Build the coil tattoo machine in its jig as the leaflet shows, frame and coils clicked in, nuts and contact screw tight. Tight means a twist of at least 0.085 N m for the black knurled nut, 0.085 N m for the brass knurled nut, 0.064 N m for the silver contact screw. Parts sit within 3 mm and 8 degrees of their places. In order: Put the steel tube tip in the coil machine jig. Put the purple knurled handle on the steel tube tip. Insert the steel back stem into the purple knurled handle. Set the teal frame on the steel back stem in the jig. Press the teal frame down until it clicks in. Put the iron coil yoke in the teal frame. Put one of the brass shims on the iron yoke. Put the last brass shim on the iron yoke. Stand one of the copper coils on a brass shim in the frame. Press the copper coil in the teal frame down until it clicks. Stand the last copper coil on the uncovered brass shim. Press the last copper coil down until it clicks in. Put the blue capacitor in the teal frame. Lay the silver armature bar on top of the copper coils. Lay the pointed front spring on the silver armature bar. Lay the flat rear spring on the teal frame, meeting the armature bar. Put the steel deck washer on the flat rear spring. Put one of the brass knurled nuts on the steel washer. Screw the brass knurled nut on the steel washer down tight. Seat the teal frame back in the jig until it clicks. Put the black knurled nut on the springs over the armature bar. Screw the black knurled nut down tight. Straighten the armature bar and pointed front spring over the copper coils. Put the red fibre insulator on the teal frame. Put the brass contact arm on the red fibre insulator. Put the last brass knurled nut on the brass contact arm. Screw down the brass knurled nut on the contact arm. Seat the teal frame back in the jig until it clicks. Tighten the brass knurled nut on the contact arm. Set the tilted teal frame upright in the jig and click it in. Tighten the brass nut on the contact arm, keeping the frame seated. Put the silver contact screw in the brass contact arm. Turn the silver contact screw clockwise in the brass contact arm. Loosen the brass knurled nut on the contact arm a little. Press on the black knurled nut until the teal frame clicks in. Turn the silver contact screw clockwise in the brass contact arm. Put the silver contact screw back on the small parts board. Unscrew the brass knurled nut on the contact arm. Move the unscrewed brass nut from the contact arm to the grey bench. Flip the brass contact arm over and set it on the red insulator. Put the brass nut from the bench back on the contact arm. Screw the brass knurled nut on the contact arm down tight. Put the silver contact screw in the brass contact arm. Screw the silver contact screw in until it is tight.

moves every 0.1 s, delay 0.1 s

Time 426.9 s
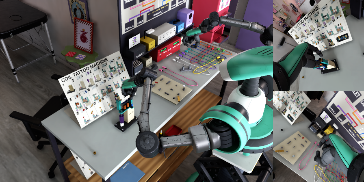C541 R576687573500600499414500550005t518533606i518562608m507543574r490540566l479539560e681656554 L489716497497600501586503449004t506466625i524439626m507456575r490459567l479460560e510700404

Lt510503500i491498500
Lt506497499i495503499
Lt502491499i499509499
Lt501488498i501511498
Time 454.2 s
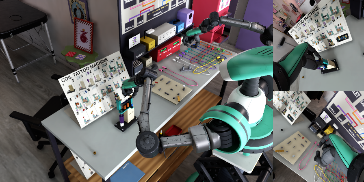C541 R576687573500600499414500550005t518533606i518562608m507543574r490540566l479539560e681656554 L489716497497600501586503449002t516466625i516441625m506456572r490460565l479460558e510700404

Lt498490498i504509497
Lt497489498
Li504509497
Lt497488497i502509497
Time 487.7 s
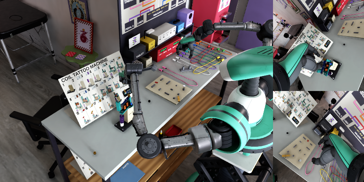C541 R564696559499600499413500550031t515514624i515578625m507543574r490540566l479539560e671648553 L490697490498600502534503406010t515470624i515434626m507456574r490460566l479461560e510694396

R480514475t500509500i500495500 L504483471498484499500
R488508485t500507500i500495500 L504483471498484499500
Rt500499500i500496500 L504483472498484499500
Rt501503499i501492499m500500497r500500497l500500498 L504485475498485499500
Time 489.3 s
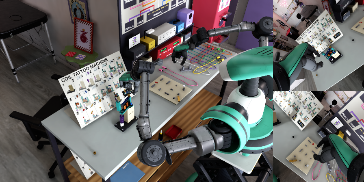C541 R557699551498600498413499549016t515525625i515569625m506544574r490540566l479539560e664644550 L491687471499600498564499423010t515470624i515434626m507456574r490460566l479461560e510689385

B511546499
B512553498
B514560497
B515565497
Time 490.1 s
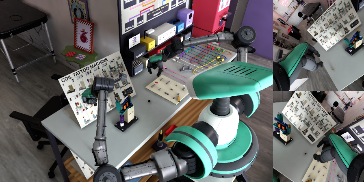C541 R516699520499600499414499551016t515525625i515569625m506544574r490541566l479539560e623644519 L448687442500600498563499422010t515470624i515434626m507456574r490460566l479461560e467689355

B515565498
B514559498
B512551498
B510543498
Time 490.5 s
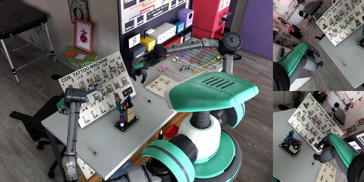C541 R498699507499600499414500551016t515525625i515569625m506544574r490541566l479539560e607644507 L430687429500600499562499422010t515470624i515434626m507456574r490460566l479461560e451689344

B507533499
B505523499
B502512499
hold
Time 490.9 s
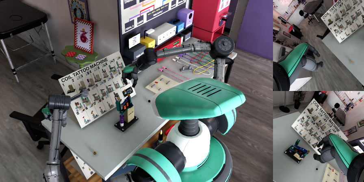C541 R488699500499600499414500551016t515525625i515569625m506544574r490541566l479539560e595644498 L419687422500600499562499421010t515470624i515434626m507456574r490460566l479461560e438689336

hold
hold
hold
hold
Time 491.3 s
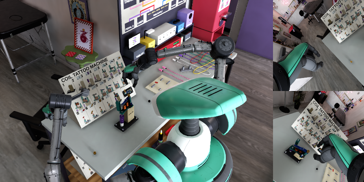C541 R489699501498600499414499552016t515525625i515569625m506544574r490541566l479539560e595644498 L421687423500600498562499421010t515470624i515434626m507456574r490460566l479461560e438689336

hold
hold
hold
R499507498
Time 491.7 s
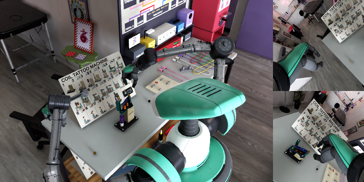C541 R488699500499600499414499551016t515525625i515569625m506544574r490541566l479539560e595644498 L420687422500600498562499421010t515470624i515434626m507456574r490460566l479461560e438689336

R497515495500499501500
R496521493
R497520493
R498517495
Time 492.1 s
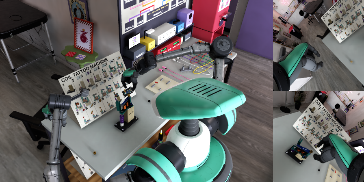C541 R487705498498600499414499551016t515525625i515569625m506544574r490541566l479539560e594645498 L420687422500600498562499421010t515470624i515434626m507456574r490460566l479461560e438689336

R499513497
R500511499
R500510500
hold
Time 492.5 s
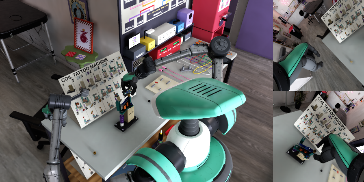C541 R487711497498600499414499551016t515525625i515569625m506544574r490541566l479539560e592645499 L420687422500600498562499421010t515470624i515434626m507456574r490460566l479461560e438689336

R501502500
R501500500
hold
hold
R500501500500499500500
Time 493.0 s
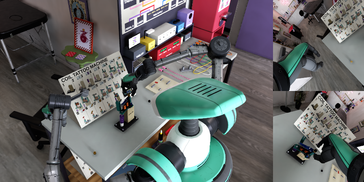C541 R487712497498600499414499551016t515525625i515569625m506544574r490541566l479539560e592645499 L420687422500600498562499421010t515470624i515434626m507456574r490460566l479461560e438689336

R500503500
R500505500
R500506500500500501500
R500506500
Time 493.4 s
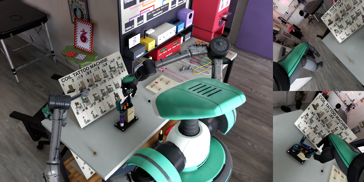C541 R487714497498600499413498550016t515525625i515569625m506544574r490541566l479539560e592646499 L420687422500600498562499421010t515470624i515434626m507456574r490460566l479461560e438689336

R500506500
R500506500
R500506500
R500506500
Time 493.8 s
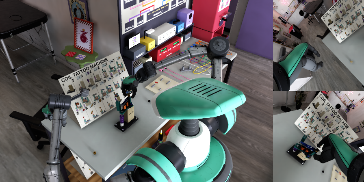C541 R487716497497600499413498550016t515525625i515569625m506544574r490541566l479539560e592646500 L420687422500600498562499421010t515470624i515434626m507456574r490460566l479461560e438689336

R501505500
R501505500
R501505500
R500505500
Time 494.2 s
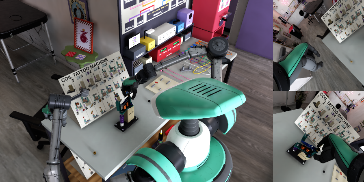C541 R487718497497600499413498550016t515525625i515569625m506544574r490541566l479539560e591647500 L420687422500600498562499421010t515470624i515434626m507456574r490460566l479461560e438689336

R500503500
hold
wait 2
Rt500506500i500495500
hold
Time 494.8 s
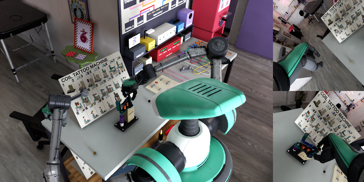C541 R487720497497600499413498550016t515525625i515569625m506544574r490541566l479539560e591647500 L420687422500600498562499421010t515470624i515434626m507456574r490460566l479461560e438689336

Rt500506500i500495500
Rt500505500i500495500
Rt500505500i500495500
Rt500505500i500494500
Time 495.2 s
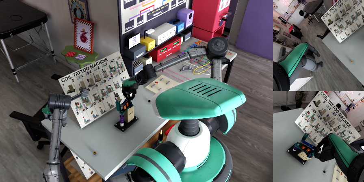C541 R487720497497600499413498550007t515532625i516563626m506544574r490541566l479539560e591647500 L420687422500600498562499421010t515470624i515434626m507456574r490460566l479461560e438689336

Rt500501499i500498499
Rt501506498i501494498m500500499r500500499l500500499
Rt501511497i501491497m500500497r500500497l500500497
Rt501512497i501490497l501500497
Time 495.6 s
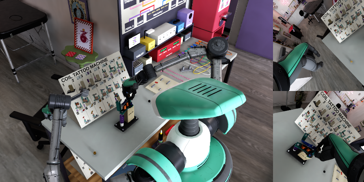C541 R487720497497600499413498550004t515533625i516560625m506544574r490541566l479539559e591647500 L420687422500600498562499421010t515470624i515434626m507456574r490460566l479461560e438689336

Ri502490497m500500497r500500497
Rm500500497r500500497l501501497
Rm500500497r500500497
Rm500500497r500500497l500500498
